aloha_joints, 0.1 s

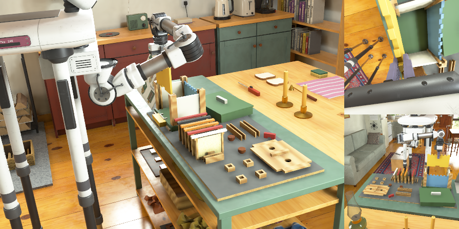R joints 11 110 -75 110 -66 96 5, 527 326 287, -1 1 -100, 99 14 0, 10. Torso joints 646. Base. Camera 236 -1453 807, 16 91 -39, 98 -21 -7
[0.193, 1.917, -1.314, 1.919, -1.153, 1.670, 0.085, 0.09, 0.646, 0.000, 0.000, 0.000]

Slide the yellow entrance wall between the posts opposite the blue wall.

[0.192, 1.906, -1.328, 1.932, -1.166, 1.657, 0.091, 0.00, 0.646, 0.000, 0.000, 0.000]
